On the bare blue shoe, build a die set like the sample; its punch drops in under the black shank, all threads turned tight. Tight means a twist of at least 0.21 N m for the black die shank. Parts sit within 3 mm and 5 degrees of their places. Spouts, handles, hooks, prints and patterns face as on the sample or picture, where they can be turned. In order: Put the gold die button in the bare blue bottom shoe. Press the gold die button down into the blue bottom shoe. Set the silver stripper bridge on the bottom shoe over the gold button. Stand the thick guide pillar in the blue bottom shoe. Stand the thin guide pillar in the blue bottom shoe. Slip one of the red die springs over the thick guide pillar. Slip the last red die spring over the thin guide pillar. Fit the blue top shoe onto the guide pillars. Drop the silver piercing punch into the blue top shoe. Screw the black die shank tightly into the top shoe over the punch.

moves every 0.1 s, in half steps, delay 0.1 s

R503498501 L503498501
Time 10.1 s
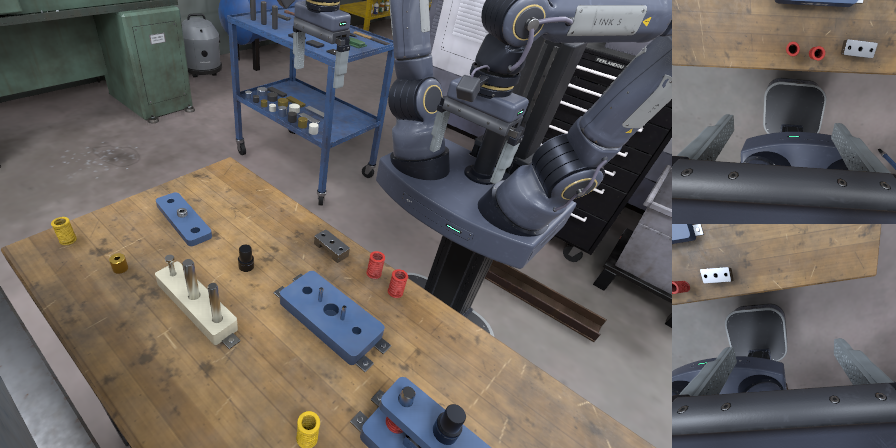C540 R499579465500600500432500573110e544524529 L562586400500600500432500573110e639523411

B504501500
B516505500
B531509500
B543513500
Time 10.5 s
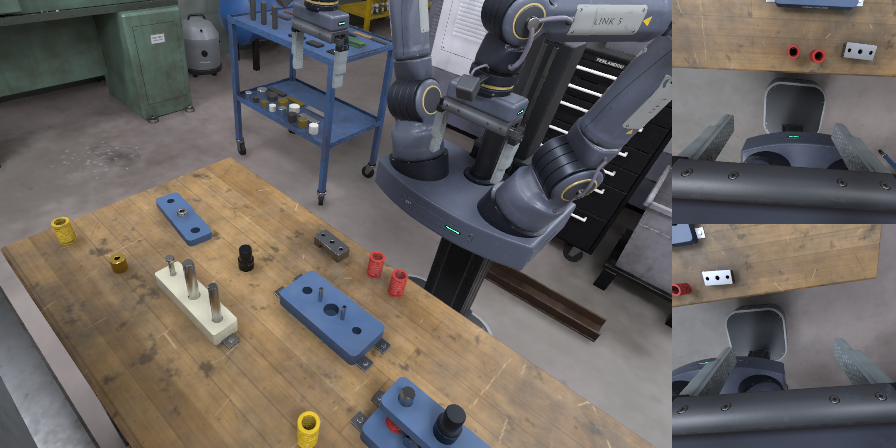C540 R497578463500600500432500573110e543524527 L560585397500600500432500573110e638523409

B550515500
B555516500
B554516500
B546514500
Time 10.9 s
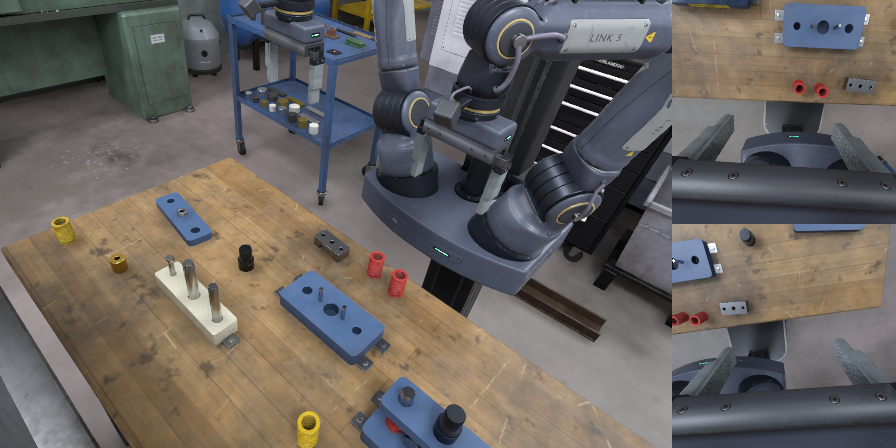C540 R483579439500600500432500573110e528524503 L546586373500600500432500573110e624523385

B535511500
B521506500
hold
hold
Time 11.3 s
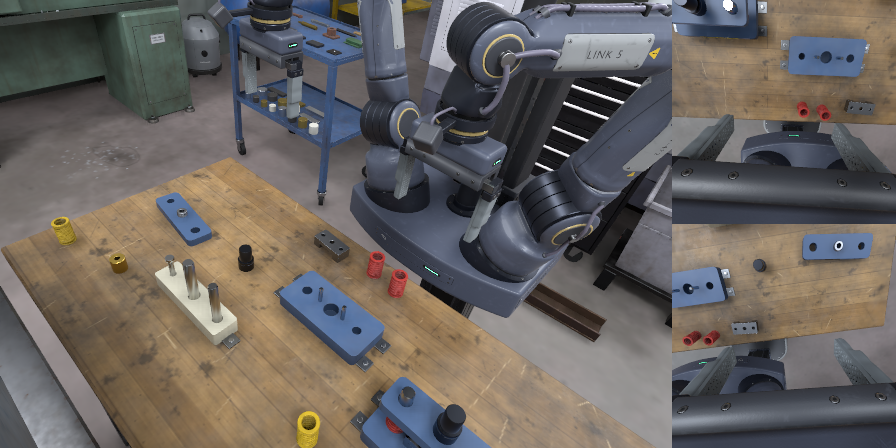C540 R478579429500600501432500573110e524524494 L541586364500600500432500573110e619523376

hold
hold
hold
R500500500
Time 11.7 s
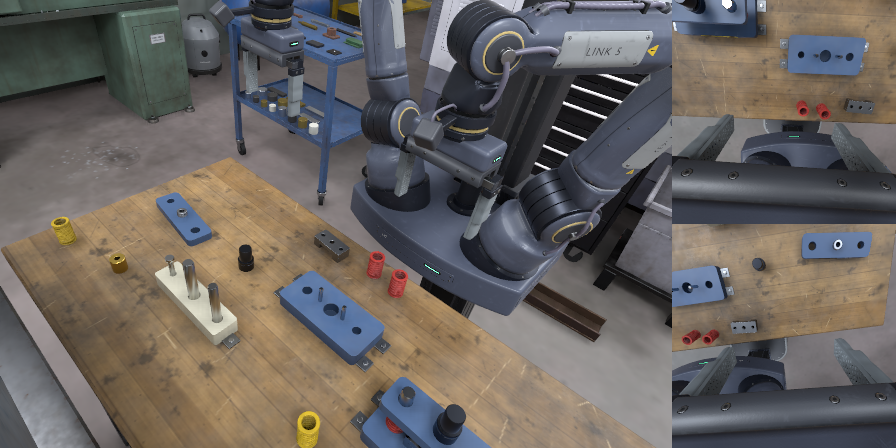C540 R478579430500600500432500573110e523524494 L541586365500600500432500573110e618523376

hold
hold
hold
L501500502
R495504499500500500460 L511498496
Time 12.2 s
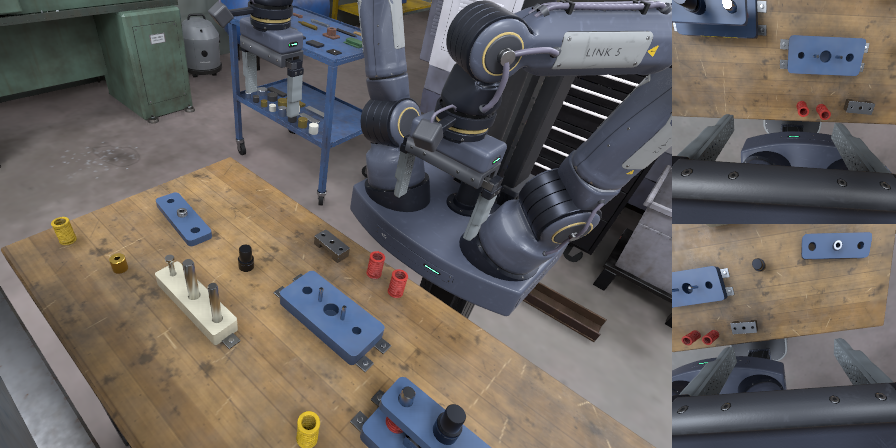C540 R478579430500600500432500573110e523524494 L541586365500600500432500573110e618523376

R477518488500498500460 L536494486
R456532477500496500460 L562490471
R438546469500494500500 L583486460
R426552465499494503460 L595484456
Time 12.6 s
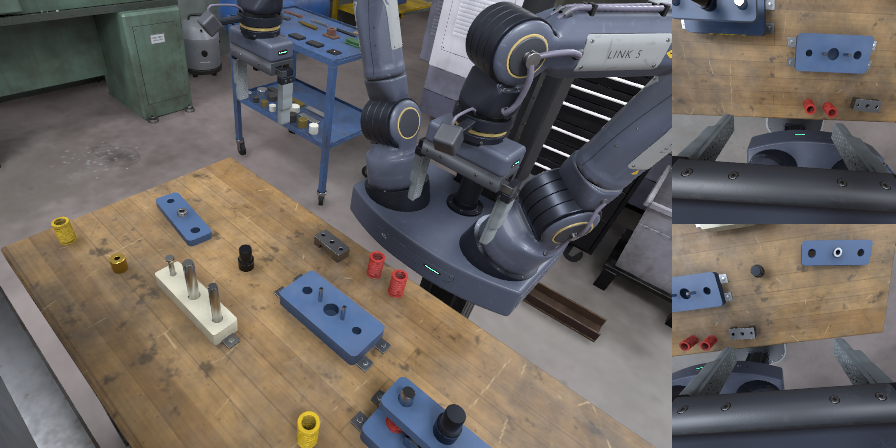C540 R471584427501600501430500572100e515525488 L550584360500600500432500573110e629524377

R423556464499494503460 L600486453
R423556464498496501469 L600488453
R420558463500496500500 L600492453
R420556463501494502500 L590504459
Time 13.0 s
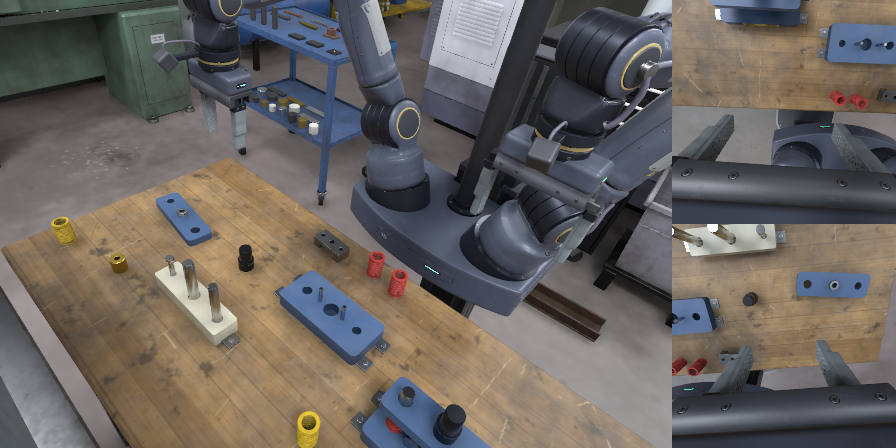C540 R456595419501600500428500569064e505529480 L568582351500600500432500573110e641526381

R423554464499494503500 L568520469
R423556464498496501500 L544524481
R423556464498496501500 L519514493
R420558463498494501500
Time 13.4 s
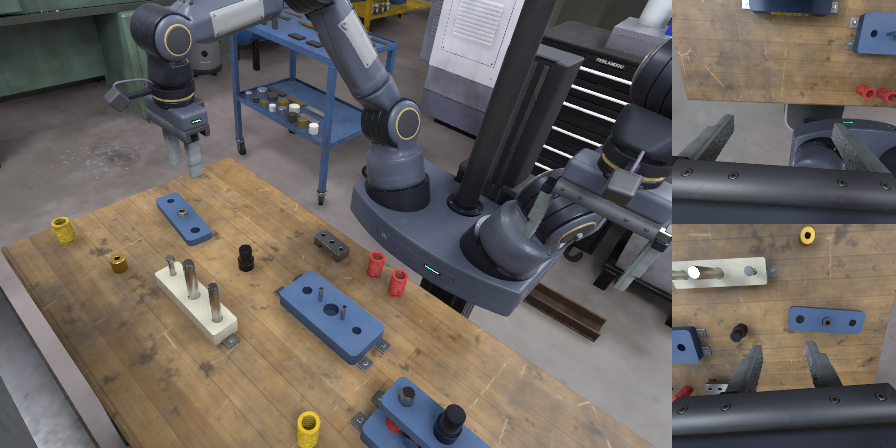C540 R437609410501600501425500566047e487540466 L584586344500600500432500573110e649529386

R420556463
R423556464499496503500 L501498502
R426558465499494503500
R432566468499494503500
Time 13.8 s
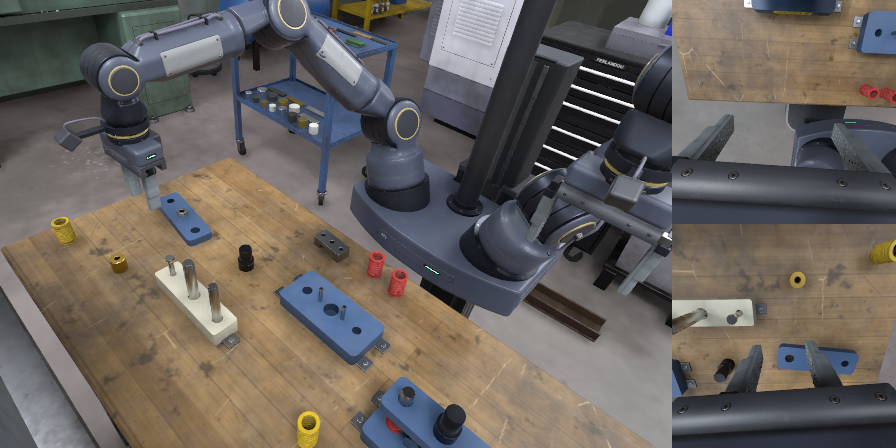C540 R422620403501600500423500564047e478552456 L584586344500600500432500573110e649529386

R440574473500496500500
R452576477500496500500
R474568487499496503500
R491550496
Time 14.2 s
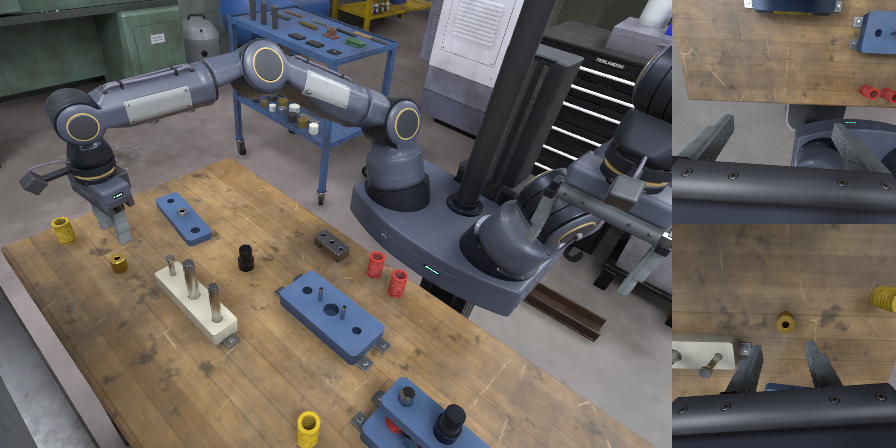C540 R409636396501600500421501561047e470572444 L584586343500600500432500573110e649529386

R498524501
hold
hold
hold
R503498501
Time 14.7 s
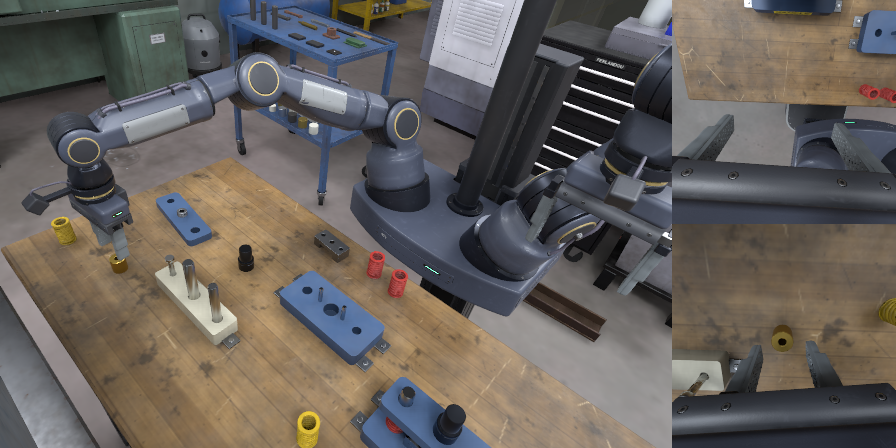C540 R407643396500600500420500560047e469575443 L584586344500600500432500573110e649529386

hold
L504498502
hold
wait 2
R502512499
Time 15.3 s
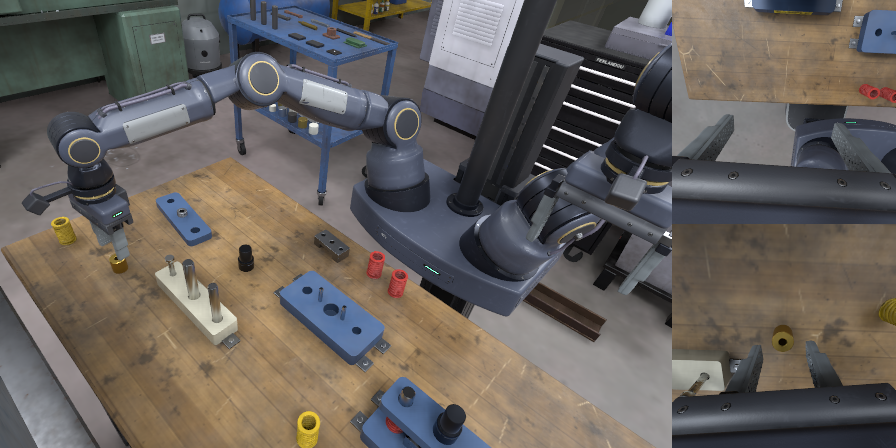C540 R407643396500600500420500560047e469575443 L584586344500600500432500573110e650529386

R502526499
R503532501
R503526501
R501516502
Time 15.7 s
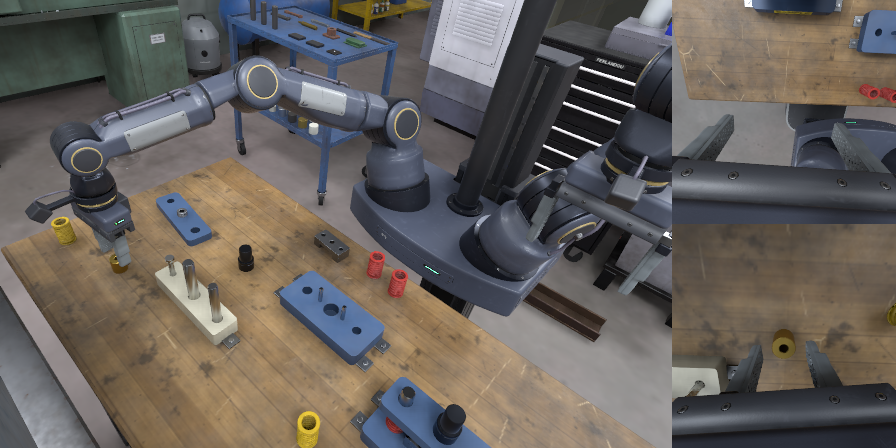C540 R407647395500600500420500560047e469577443 L584586344500600500432500573110e650529386

hold
hold
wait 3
R504496502
hold
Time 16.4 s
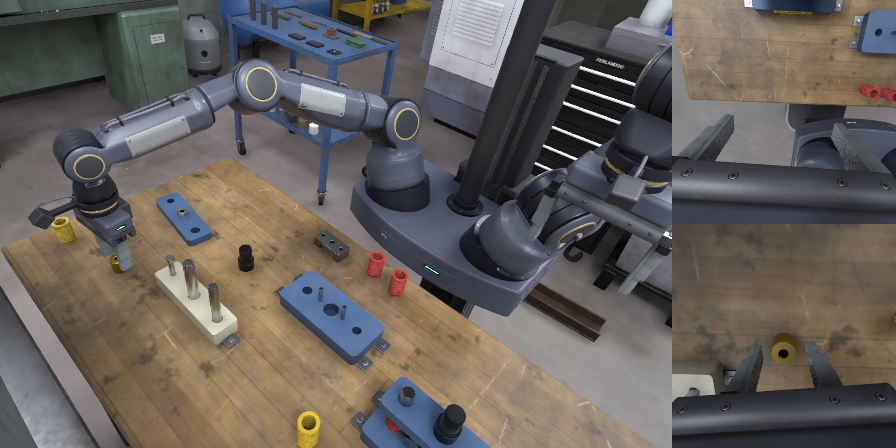C540 R407650395500600500420500560047e468577443 L584586344500600500432500573110e650529386

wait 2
R503498501500500500460
R503498501500500500460
R501498502500500500460
hold
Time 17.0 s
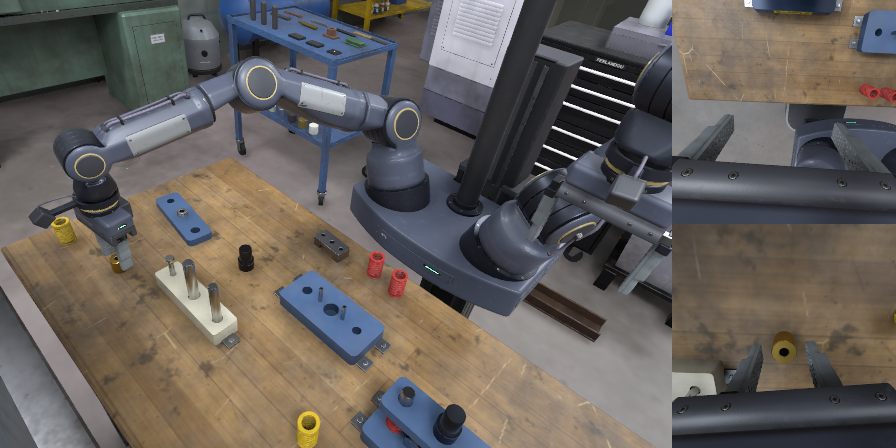C540 R408649395500600500420500560047e469577443 L584586344500600500432500573110e650529386

R501498502500500500460
R503498501500500500471
hold
hold
R501486502500496500500
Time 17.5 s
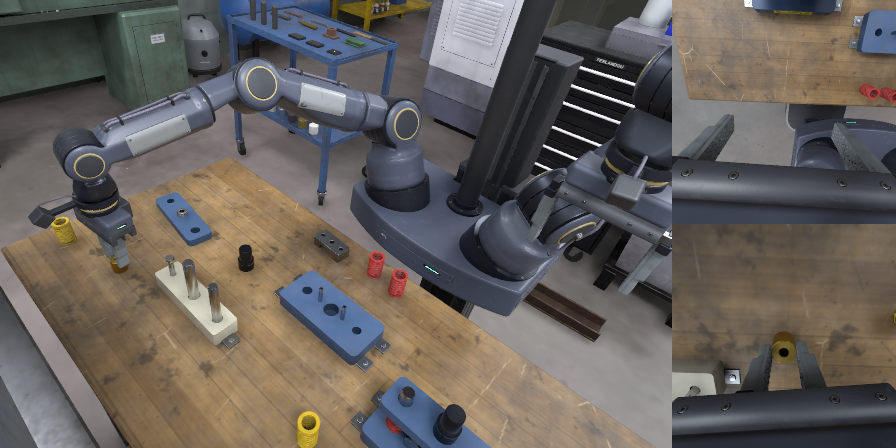C540 R407649395500600500420500560027e469577443 L584586344500600500432500573110e650529386

R501462502500492500500
R507432500500490500500
R515406498500484500500
R526396494500480500500
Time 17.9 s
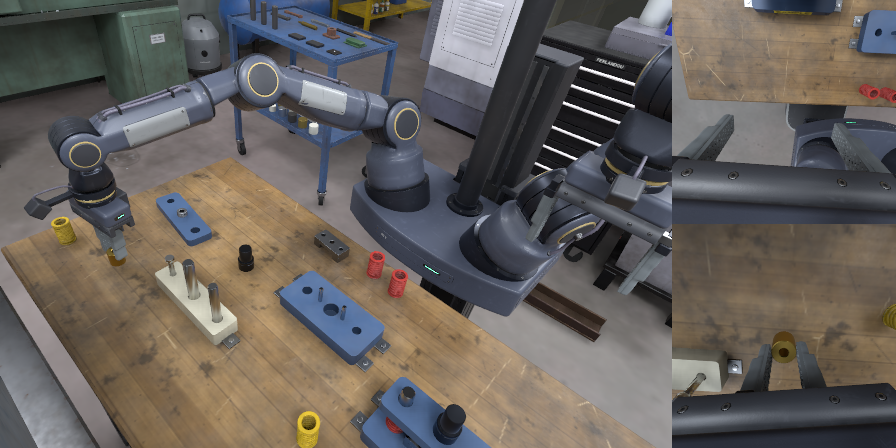C540 R408640395500600500417500555027e471572443 L584586344500600500432500573110e650529386

R543398491500480500500e521446513
R564416486500480500500
R582438482500480500500
R598462477499480498500
